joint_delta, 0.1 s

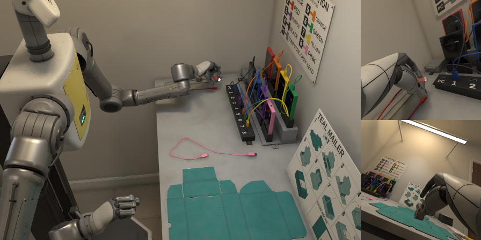R joints -15 69 -69 120 -111 -75 145, 275 -238 99, 84 31 -44, 47 -2 88, 9, tips 17 33 122, 18 68 124, 7 47 81, -11 44 71. L joints 7 20 0 97 -27 -50 68, 653 491 68, 55 14 -82, -57 -66 -49, 2, tips 18 -38 121, 19 -64 123, 7 -49 67, -11 -46 60. Torso joints 803. Base. Camera 398 -912 1025, 3 76 -65, 100 -8 -4

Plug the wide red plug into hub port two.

Rt500500500i500500500m500500500r500500500 L466539459508477594456498t504468483i507530478m500500500r500499500
